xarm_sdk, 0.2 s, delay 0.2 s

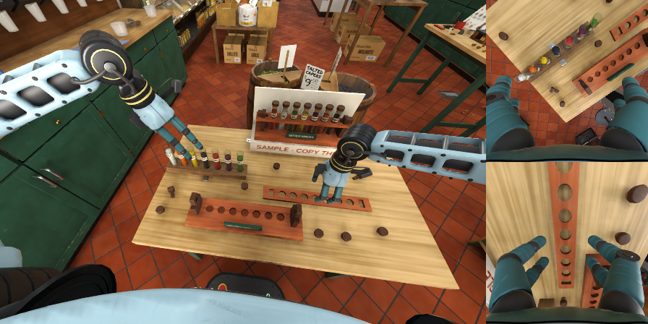R 434 -216 80, -1 0 -100, -100 1 1, 60, tips 19 -38 131, 19 38 131, -19 38 131, -19 -38 131. L 443 229 252, 15 -20 -97, -59 -80 8, 112, tips 19 82 121, 19 -82 121, -19 -82 121, -19 81 121. Base. Head 7 52. Camera 128 9 588, 60 7 -79, 12 -99 0
right.set_servo_cartesian([433.6, -216.5, 80.0, 179.3, 0.3, -90.6])
right.set_gripper_position(454)
right.move_thumb(18.6, -37.8, 131.5)
right.move_index(18.6, 38.1, 131.1)
right.move_middle(-18.6, 38.0, 131.1)
right.move_ring(-18.6, -37.8, 131.1)
left.set_servo_cartesian([442.7, 229.2, 251.7, 175.5, -13.6, -35.4])
left.set_gripper_position(850)
left.move_thumb(18.6, 82.3, 121.2)
left.move_index(18.6, -82.4, 121.2)
left.move_middle(-18.6, -82.2, 121.3)
left.move_ring(-18.6, 81.1, 121.2)
base.move(0.0, 0.0, 0.0)
head.move(7.0, 52.3)

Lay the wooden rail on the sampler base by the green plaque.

right.set_servo_cartesian([435.3, -219.7, 60.0, 179.8, -0.1, -90.6])
right.set_gripper_position(457)
right.move_thumb(18.5, -37.9, 131.5)
right.move_index(18.6, 38.4, 131.1)
right.move_middle(-18.6, 38.4, 131.1)
right.move_ring(-18.6, -38.0, 131.0)
left.set_servo_cartesian([442.5, 229.4, 251.7, 175.5, -13.6, -35.4])
left.move_thumb(17.9, 82.2, 121.2)
left.move_index(18.6, -82.0, 121.4)
left.move_middle(-18.6, -82.5, 121.1)
left.move_ring(-18.6, 82.4, 120.0)
